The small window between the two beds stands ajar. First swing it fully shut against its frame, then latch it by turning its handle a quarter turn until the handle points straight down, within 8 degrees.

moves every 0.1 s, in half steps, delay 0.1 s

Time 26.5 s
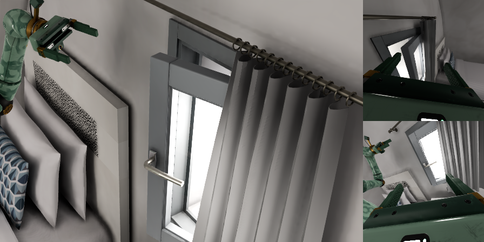C532 R421654377553507585582521447110e348704310 L442604506588506454454532417110e366667537

hold
L502504497497500498500
L506514490493498496500
L514532480486494492500
L522552466477490487496
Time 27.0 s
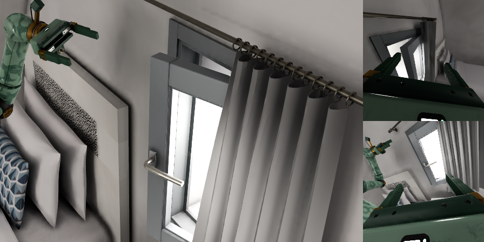C532 R421654377553507585582521447110e348704310 L443606505589503454456530416110e366670535

L535570463467488481500
L549580463462488478500
L553586464460488477500
L548590456460488477496e497614337
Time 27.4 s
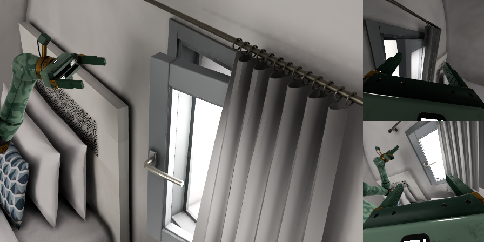C532 R421654377553507585582521447110e348704310 L453624497591478466467511406106e366698512

L534590444459486479500
L517586429459486479497
L507582428459488479500
L506578432457488478500
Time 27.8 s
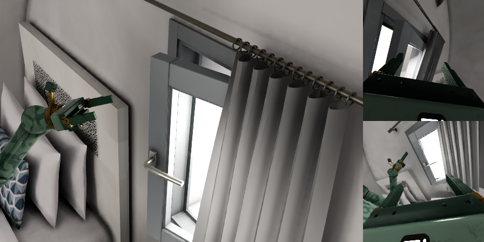C532 R421654377553507585582521447110e348704310 L458640486589458482476490404099e362712483

L507560456465490485500e446508425
L504532484482494495500e467502497
R499498502 Le484500539
L499502502500500500497e489498544
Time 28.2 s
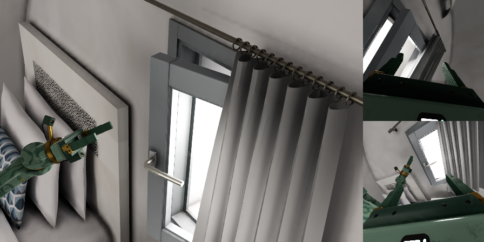C532 R421654376553507585582521447110e348704310 L459650478586449496480473406099e351715468

L508526486485496494500e484498544
L521560468468490488497e489496547
L529582461457486487500e505498519
L529580466454484488497e524502474
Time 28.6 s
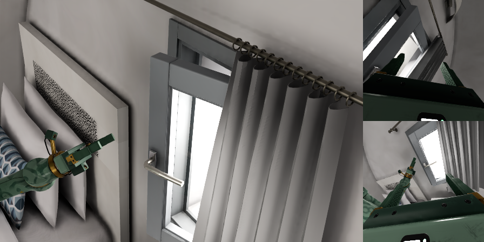C532 R421654376553507585582521447110e348704310 L462658474583445508482460410093e349715475

L528570475453484489500e531504437
L526562483454484492500e533500422
L516540488468488496500e525498452
Le514500496
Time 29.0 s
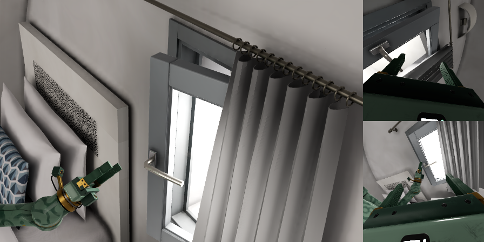C532 R421654376553507585582521447110e348704310 L468673469577447536488433427090e356715464

L502504501495498501500e508500518
L509516505483494502497
L519532504468490500500
L516526500473490499500e524496463
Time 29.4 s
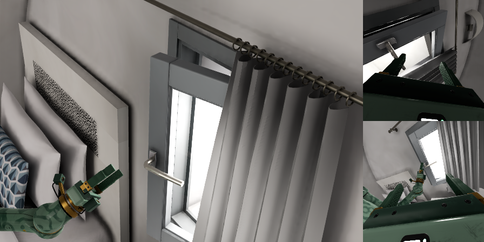C532 R421654377553507585582521447110e348704310 L469676470576451543490426433087e357715464

L506510497487496499500e518498501
L501504503493498500500e512500519
L507512511481492501500
L515524511468488500500e527490460
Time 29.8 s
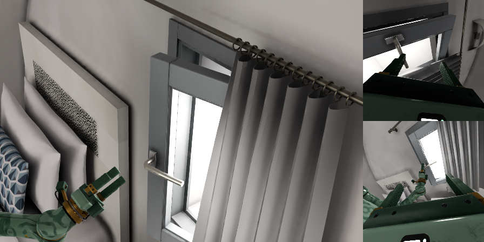C532 R421654377553507585582521447110e348704310 L471679470574456552492419442087e361714462

L512518502472490500500e525492480
L505508499e517498514
L503504506493498500496e515500518
L508510514477492500500
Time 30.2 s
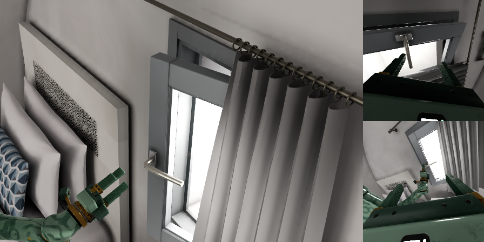C532 R421654376553507585582521447110e348704310 L473682471571465562495411455087e366713459

L513516514467488502500e526488459
L510512506477490500500e522490482
Le516498516
L502502508491496500500
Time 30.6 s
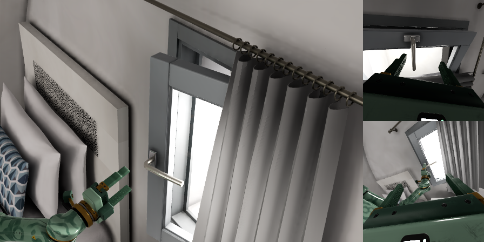C532 R421654376553507585582521447110e348704310 L475685473566476571498405470083e370711455

L506508517474490501500e522490478
L511512518463486500497e529482461
L512512516465486501500e531482469
L508508514472490500500e526486483
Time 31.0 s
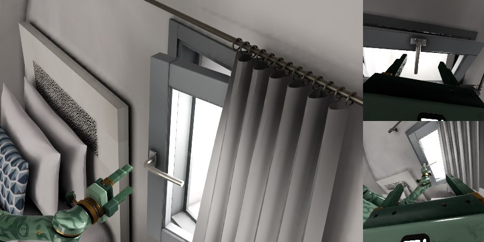C532 R421654376553507585582521447110e348704310 L477687476561490578499401488080e375710453

L505502512481492501500e519492488
L502500508490496501500
hold
L498500499498500499500
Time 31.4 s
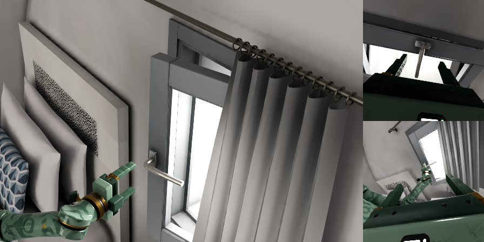C532 R421654377553507585582521447110e348704310 L478687478558500582500400500080e379708450

L498500499
hold
L504500500500500500497
L512500500
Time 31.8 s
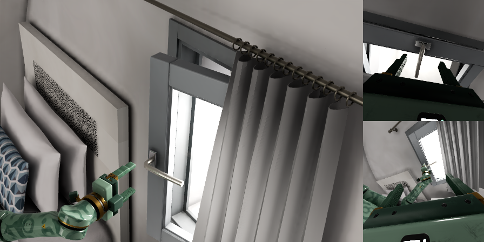C532 R421654376553507585582521447110e348704310 L478687478557500582500400500080e379708449

L527500501
L545502505500500500493
L559504510500500500484
L563504515
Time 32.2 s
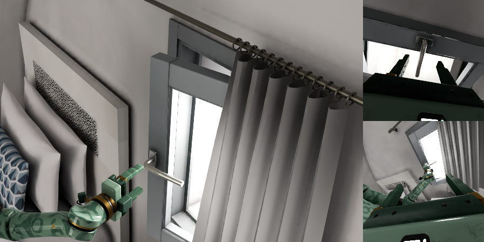C532 R421654376553507585582521447110e348704310 L485688478557500582500400500061e384705449

L561504523500500500491
L558502531
L550502533500500500494
L538500533
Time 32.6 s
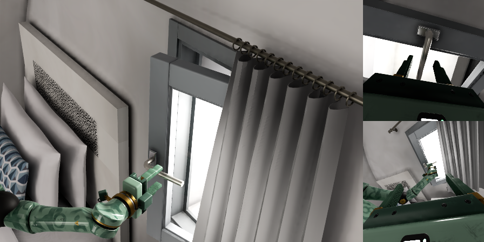C532 R421654376553507585582521447110e348704310 L499689484556499583499400500046e397697453

L527500529
L516500521499502502500
L507500511
hold
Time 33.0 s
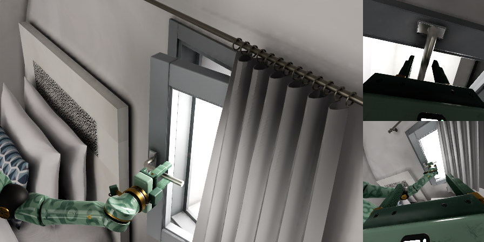C532 R421654377553507585582521447110e348704310 L503689488557500582500400500046e400695455

L501498503500500500497
L500498500
L500500500500500500460
L498500499500500500460
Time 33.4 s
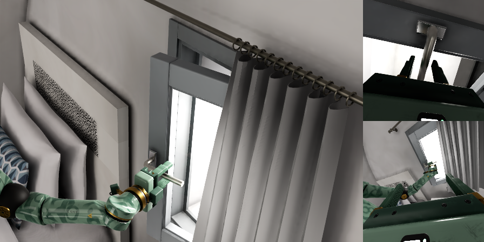C532 R421654376553507585582521447110e348704310 L503689489557500582500400500016e401695455

L498500499500500500484
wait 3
L503500506500502500500
L508500514500506500500
L516500528500512500500
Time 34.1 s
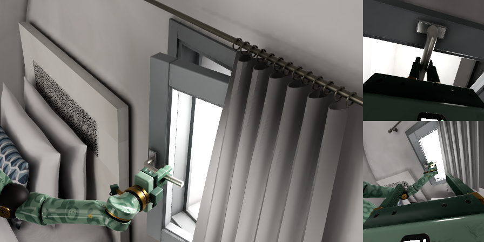C532 R421654376553507585582521447110e348704310 L504689489557500582500400500017e401695456

L525500537500516500500
L531500543500518500500
L533500542500518500500
L533500539498518499500
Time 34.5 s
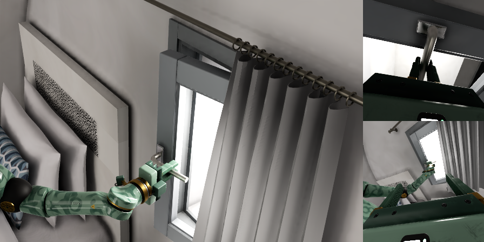C532 R421654376553507585582521447110e348704310 L509689496566500575500400500017e401696463

L532500537498516499500
L528502532498514499500
L524502527500512500500
L517502519500508500500
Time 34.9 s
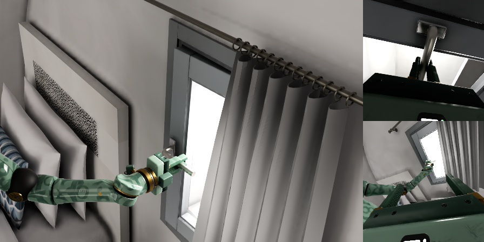C532 R421654376553507585582521447110e348704310 L516689504576500565500400500017e403694474

L509502512498504499500
hold
hold
hold
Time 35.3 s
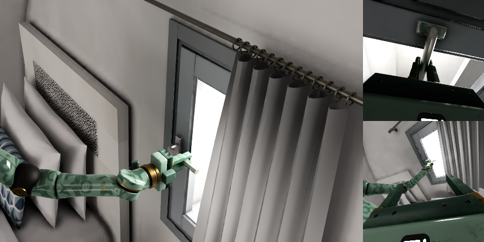C532 R421654376553507585582521447110e348704310 L518689505578500563500400499017e403693475

L501502503498500499500
L503502506498502499500
L507502508
L507502508500504500500
L507502508500504500500
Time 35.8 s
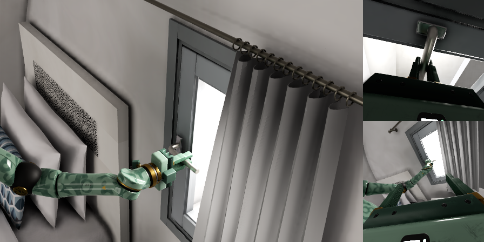C532 R421654376553507585582521447110e348704310 L519689506579500562500400499017e404692476

L507502508498504499500
L507502508498504499500
L507502511
L511502513499504502500
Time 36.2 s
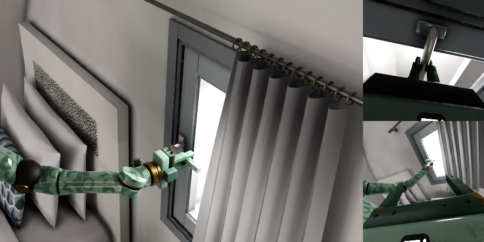C532 R421654376553507585582521447110e348704310 L520689507580499560500400499017e404691477

L501502503500500500500
L501502503500500500500
hold
hold
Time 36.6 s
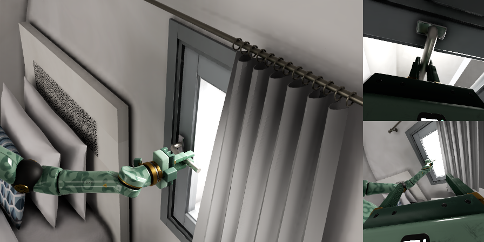C532 R421654377553507585582521447110e348704310 L520689507581500559500400499017e404692478

hold
hold
L500502504
L501506505504502505500
